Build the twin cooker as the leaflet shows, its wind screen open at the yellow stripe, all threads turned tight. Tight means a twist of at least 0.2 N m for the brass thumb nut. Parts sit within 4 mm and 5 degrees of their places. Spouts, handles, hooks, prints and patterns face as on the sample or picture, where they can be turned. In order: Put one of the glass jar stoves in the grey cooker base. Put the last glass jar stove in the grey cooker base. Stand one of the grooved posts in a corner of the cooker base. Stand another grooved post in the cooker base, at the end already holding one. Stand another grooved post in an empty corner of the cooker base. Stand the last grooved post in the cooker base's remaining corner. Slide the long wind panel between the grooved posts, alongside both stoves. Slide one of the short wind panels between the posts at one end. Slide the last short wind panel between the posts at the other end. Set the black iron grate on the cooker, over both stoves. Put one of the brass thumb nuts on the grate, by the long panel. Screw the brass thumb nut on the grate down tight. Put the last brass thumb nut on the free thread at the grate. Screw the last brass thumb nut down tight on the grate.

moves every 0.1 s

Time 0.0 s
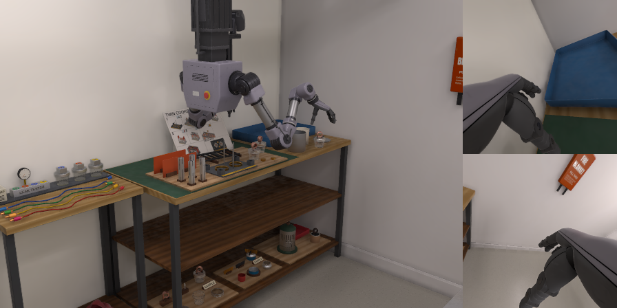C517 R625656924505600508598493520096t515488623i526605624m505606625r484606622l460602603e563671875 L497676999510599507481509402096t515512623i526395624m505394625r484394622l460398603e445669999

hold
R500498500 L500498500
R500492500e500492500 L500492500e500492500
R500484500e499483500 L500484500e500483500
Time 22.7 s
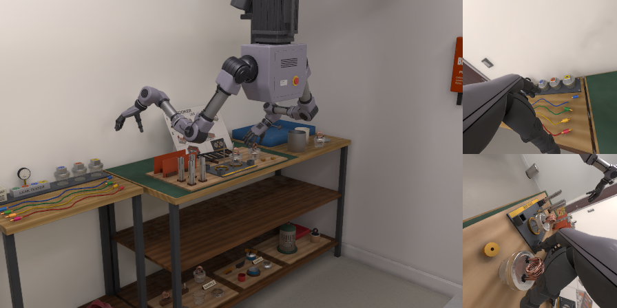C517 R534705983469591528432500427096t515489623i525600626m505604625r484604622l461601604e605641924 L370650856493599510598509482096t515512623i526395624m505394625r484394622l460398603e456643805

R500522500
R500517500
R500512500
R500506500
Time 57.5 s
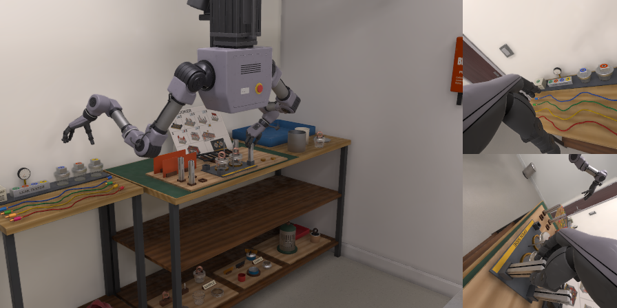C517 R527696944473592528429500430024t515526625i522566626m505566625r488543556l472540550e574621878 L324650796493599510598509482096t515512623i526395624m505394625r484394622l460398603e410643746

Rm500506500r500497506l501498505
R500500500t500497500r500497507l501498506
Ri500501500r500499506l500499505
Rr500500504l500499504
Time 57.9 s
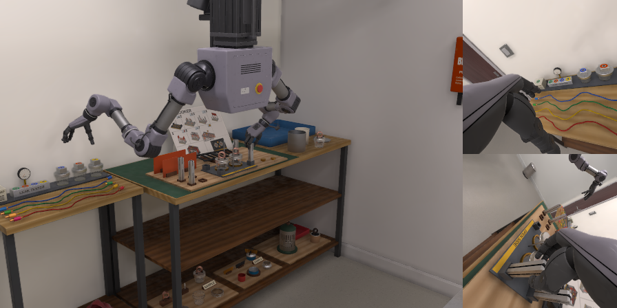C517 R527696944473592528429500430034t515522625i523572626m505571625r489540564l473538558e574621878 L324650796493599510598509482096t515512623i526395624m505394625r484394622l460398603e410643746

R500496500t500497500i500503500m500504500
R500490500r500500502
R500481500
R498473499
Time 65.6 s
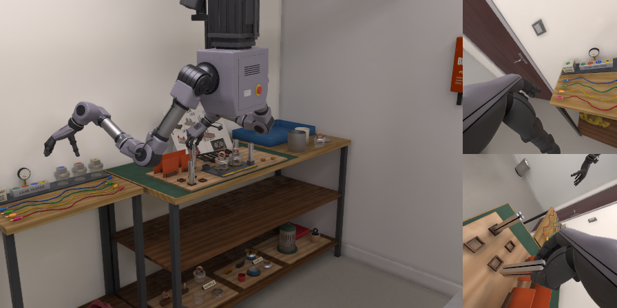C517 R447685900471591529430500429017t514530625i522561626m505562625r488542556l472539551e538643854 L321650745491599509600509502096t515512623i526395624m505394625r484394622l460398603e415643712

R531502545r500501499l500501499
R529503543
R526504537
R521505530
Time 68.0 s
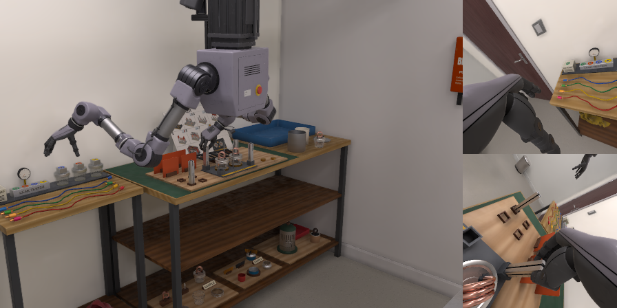C517 R462695922471591529428499430017t514530625i522561626m505562625r488543555l472540550e541633866 L321650745491599509600509502096t515512623i526395624m505394625r484394622l460398603e416643712

R500503501
hold
R500501500
hold
Rt503517495i499489497m500492497
R500502500t501506499i500496499m500497499
R500503500t500499500i500501500m500501500
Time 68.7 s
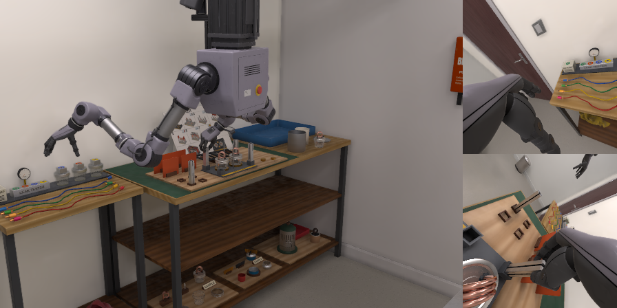C517 R462696922471591529428499430018t515529625i522562626m505562625r488543555l472540550e540633866 L321650745491599509600509502096t515512623i526395624m505394625r484394622l460398603e416643712

hold
Ri500501500m500501500
Rt500499500i500501500m500501500
Rt500497500i500503500m500503500
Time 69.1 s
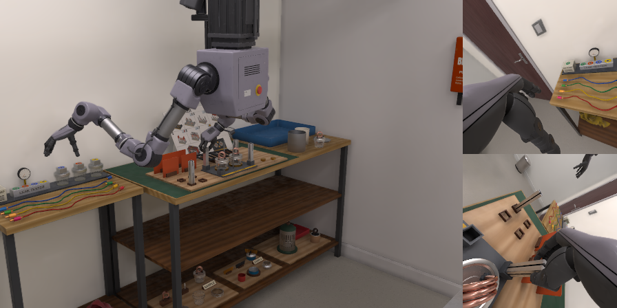C517 R462697922471591529428500430022t514527625i522564626m505565625r488543555l472540550e540633866 L321650745491599509600509502096t515512623i526395624m505394625r484394622l460398603e416643712

Rt500494500i501508499m500507500r500499503l500499503
Rr500497506l500499504
R500500500t501497500r500498507l500499505
Ri500501500r500499506l500499505
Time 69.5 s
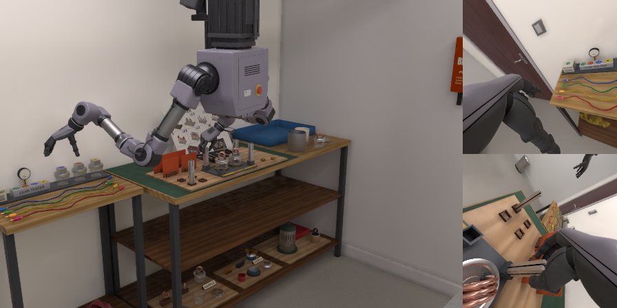C517 R462697922471591529428500430034t515522625i523571625m505571625r489541562l473539555e540633866 L321650745491599509600509502096t515512623i526395624m505394625r484394622l460398603e416643712

Rr500500504l500499504
R500496500t500497500i500503500m500503500r500500503l500499503
R500490500
R500481500
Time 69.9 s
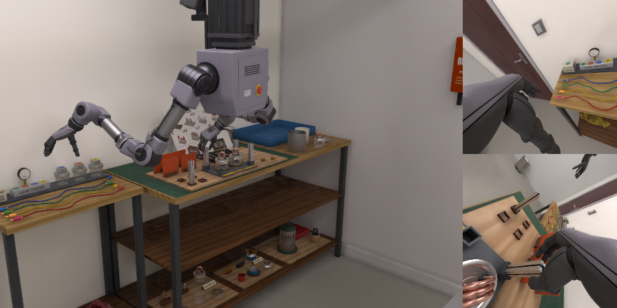C517 R462694922471591529428499430039t515520625i523574625m505574625r489541566l473538559e541633866 L321650745491599509600509502096t515512623i526395624m505394625r484394622l460398603e416643712

R500474498
R496474486
R493480471
R489489458
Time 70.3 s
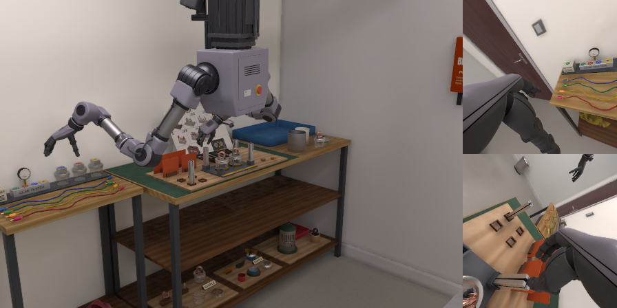C517 R460684914472591529428500431040t515519625i523574625m505574625r489541566l473538559e548630867 L321650745491599509600509502096t515512623i526395624m505394625r484394622l460398603e416643712

R487495452499499500500
R486498449
R486499449
R486499449500499499500
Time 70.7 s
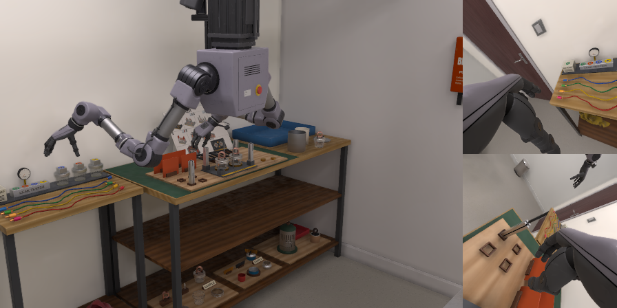C517 R454683892472592528429500430040t515519625i523574625m505574625r489541566l473538559e552636857 L321650745491599509600509502096t515512623i526395624m505394625r484394622l460398603e416643712

R486500450
R486500449
R488502451499499500500
R489505459
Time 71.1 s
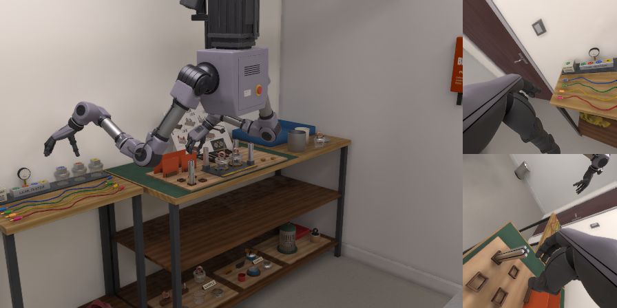C517 R448684872472592528430500429040t515519625i523574625m505574625r489541566l473538559e546648839 L321650745491599509600509502096t515512623i526395624m505394625r484394622l460398603e416643712

R491508468499499499500
R494509479
R496506488
R499504495
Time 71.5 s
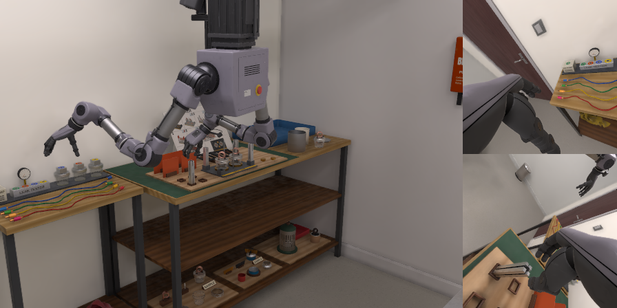C517 R446687864472592527430500429040t515519625i523574625m505574625r489541566l473538559e539654825 L321650745491599509600509502096t515512623i526395624m505394625r484394622l460398603e416643712

R500501499
hold
hold
hold
R500506500
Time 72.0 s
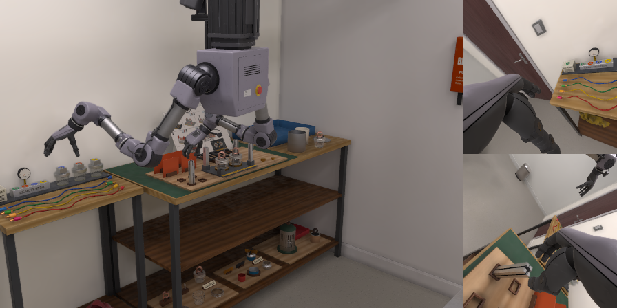C517 R446687864472592527430500429040t515519625i523574625m505574625r489541566l473538559e539654825 L321650745491599509600509502096t515512623i526395624m505394625r484394622l460398603e416643712

R500512500
R500518500
R500521500
R500519500
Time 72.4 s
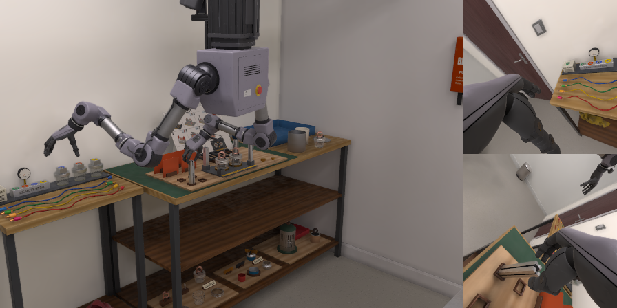C517 R446695864473592527430500429040t515519625i523574625m505574625r489541566l473538559e538654823 L321650745491599509600509502096t515512623i526395624m505394625r484394622l460398603e416643712

R500514500
R500506500
hold
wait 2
R501501500t500506500i500497500m500496500
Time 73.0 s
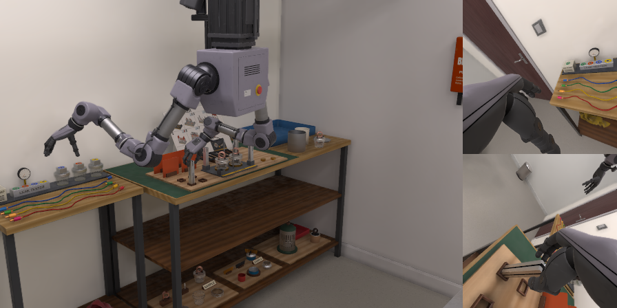C517 R446697864473592527430500429040t515519625i523574625m505574625r489541566l473538559e538654822 L321650745491599509600509502096t515512623i526395624m505394625r484394622l460398603e416643712

R501503501t500507500i500495500m500495500
Rt500507500m500495500
Rt500506500i500495500m500495500
Rt500505500i500495500m500495500
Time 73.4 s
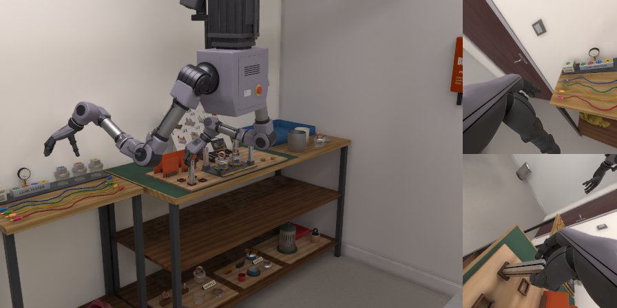C517 R446698864472592527430500429026t515527625i522569625m505568626r489541566l473538559e538654822 L321650745491599509600509502096t515512623i526395624m505394625r484394622l460398603e416643712

Rt500505500i500495500m500494500
Rt500505500i500495500m500494500
Rt500501499i500495500m500499499
Rt501507498i500498499m500497498
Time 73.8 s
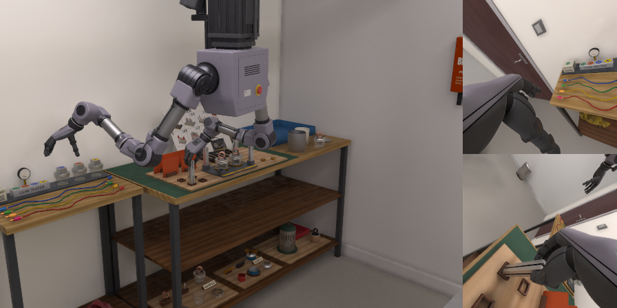C517 R446698864472592527430500429019t515529625i522564626m505564626r489541566l473538559e538654822 L321650745491599509600509502096t515512623i526395624m505394625r484394622l460398603e416643712

Rt501516495i500495498m500494497r500500498l500500498
Rt502523492i499492497m500490496r500500497
Rt502522492i499490497m500489496r500500497l500500497
Rr500500497
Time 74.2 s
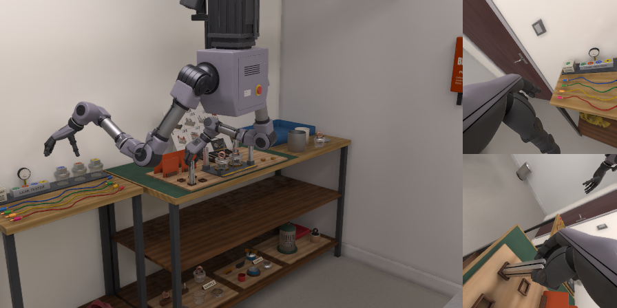C517 R446698864473592527430500429017t515532624i522564625m505564625r489541563l473538557e538654822 L321650745491599509600509502096t515512623i526395624m505394625r484394622l460398603e416643712

R500499500r500500497l500500498
R500495500r500500497l500500498
R500490500r500501497l500500498
R500483501500501500500
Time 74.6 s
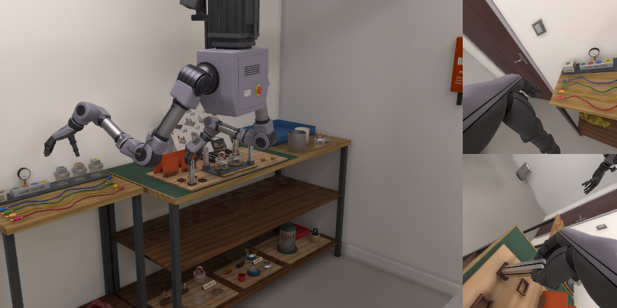C517 R446696864473592527430500429017t515532624i522564625m505564625r488541559l473538554e538654822 L321650745491599509600509502096t515512623i526395624m505394625r484394622l460398603e416643712

R502478502500503500500r500501497l500501498
R507479507500508500500
R511484511500514500500
R513490513500517500500r500501499l500501499
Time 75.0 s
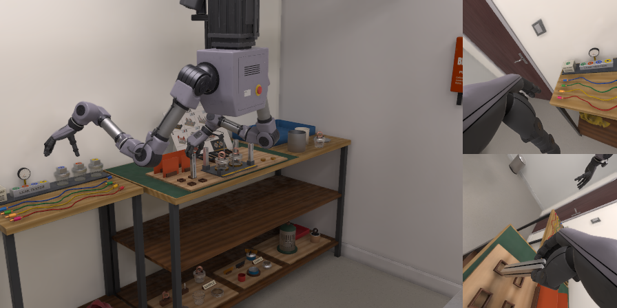C517 R449688867476592530422500437017t515532624i522564625m505564625r488542556l473539552e543653825 L321650745491599509600509502096t515512623i526395624m505394625r484394622l460398603e415643712

R513493513500518500500
R514495514501518500500
R514495515501518500500
R514496514500518500500
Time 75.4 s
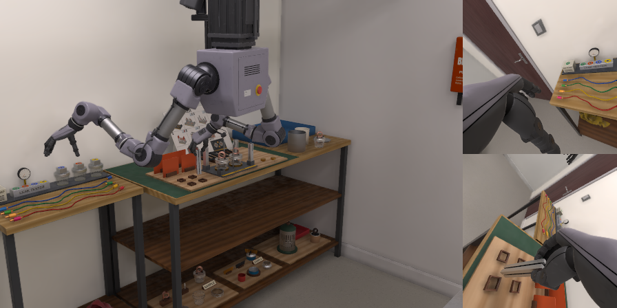C517 R455685873485592535408500460017t515532624i522564625m505564625r488543556l472539552e550651824 L321650745491599509600509502096t515512623i526395624m505394625r484394622l460398603e415643712

R513497514500518500500
R514498515501519500500
R514499515501519500500
R514500515501518500500
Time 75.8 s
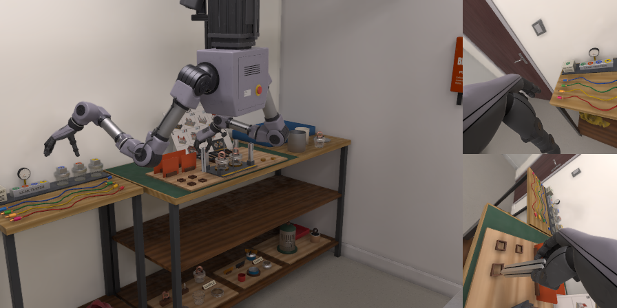C517 R461685879494592538401500486017t515532624i522564625m505564625r488543556l472539552e554649823 L321650745491599509600509502096t515512623i526395624m505394625r484394622l460398603e415643712

R514500515500518500500
R514500515500518500500
R514500515501518500500
R514501515501519499500
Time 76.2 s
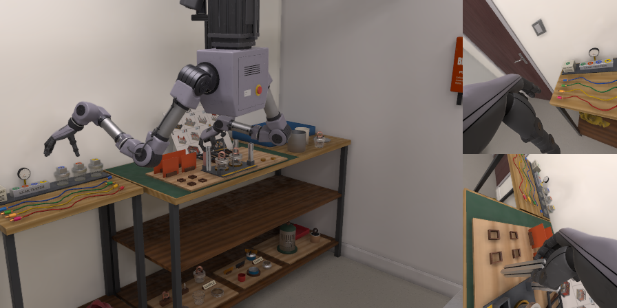C517 R468685885504592538401499513017t515532624i522564625m505564625r488543556l472539552e557648822 L321650745491599509600509502096t515512623i526395624m505394625r484394622l460398603e416643712

R514501515500519499500
R514501516500519500500
R514502516501518500500
R514503516501518499500
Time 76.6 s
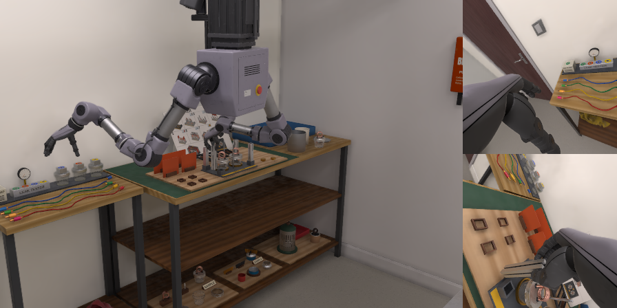C517 R474685892515592536408500539017t515532624i522564625m505564625r488543556l472539552e557648823 L321650745491599509600509502096t515512623i526395624m505394625r484394622l460398603e416643712

R514503515500518500500
R514503516500519500500
R514503515501518499500
R510502513501515499500
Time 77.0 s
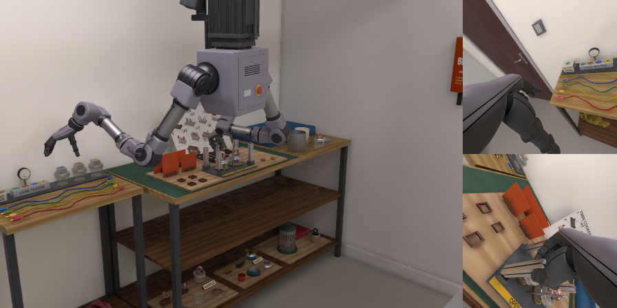C517 R481687898524592530422500563017t515532624i522564625m505564625r488543556l472539552e556649825 L321650745491599509600509502096t515512623i526395624m505394625r484394622l460398603e416643712

R508501509500511500500
R505500505500506500500
hold
hold
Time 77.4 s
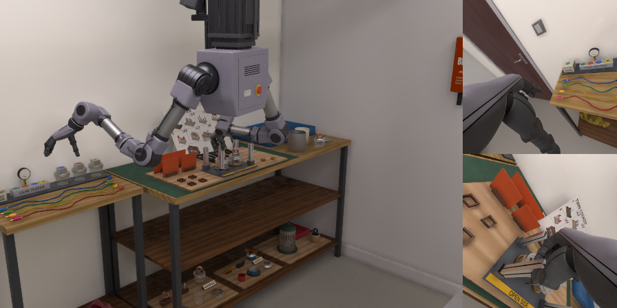C517 R483687901527592528429500570017t515532624i522564625m505564625r488543556l472539552e555649826 L321650745491599509600509502096t515512623i526395624m505394625r484394622l460398603e416643712

R499503500501497500500
R498507500501495501500
R499511499501496501500
R500514499500498501500
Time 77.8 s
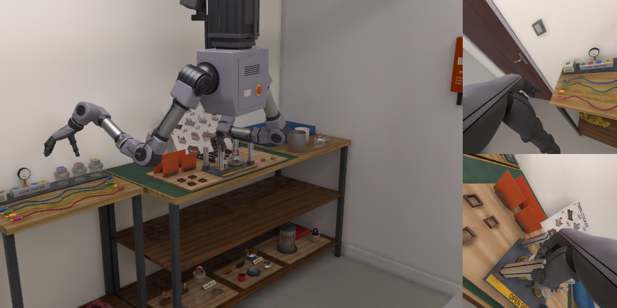C517 R483690901525592530426498567017t515532624i522564625m505564625r488543556l472539552e556648825 L321650745491599509600509502096t515512623i526395624m505394625r484394622l460398603e416643712

R500514499
R500512500
R500509500
R500507500
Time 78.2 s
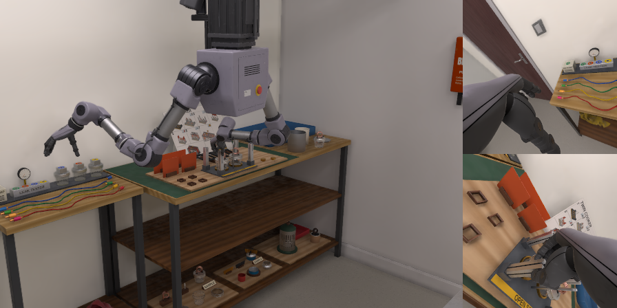C517 R483695900524592530425498566017t515532624i522564625m505564625r488543556l472539552e555649823 L321650745491599509600509502096t515512623i526395624m505394625r484394622l460398603e416643712

R500504500
hold
R500501500t502520493i499489496m500489495l500501499
hold
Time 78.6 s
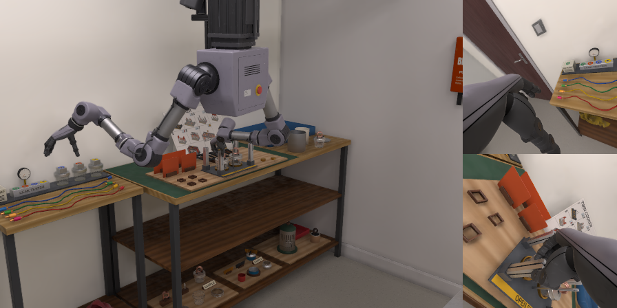C517 R483696901524592530425498566017t515532624i522564625m505564625r488543556l472540551e555649823 L321650745491599509600509502096t515512623i526395624m505394625r484394622l460398603e416643712

Rt502515496i499492498m500491497
Rt501505499i500498500m500497500l500500501
Rt500500499i500501500m500501500l500499501
Rt500500499i500501500m500501500
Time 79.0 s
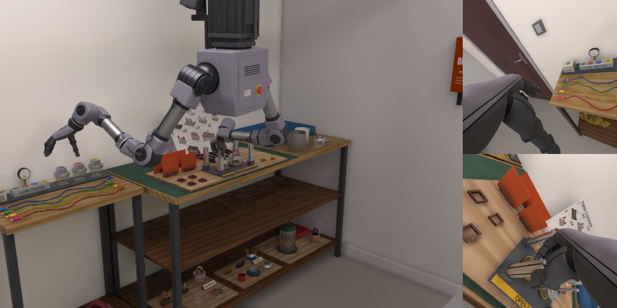C517 R482696901524592530425498566020t514530624i522565625m505565626r488543556l472540552e555649823 L321650745491599509600509502096t515512623i526395624m505394625r484394622l460398603e416643712

Ri500501500m500501500
Rt501500500i500501500m500501500
Rt500498500i500504500m500503500
Rt500492500i501507500m500507499r500499503l500499502
Ri500505500m500505499r500499505l500499504
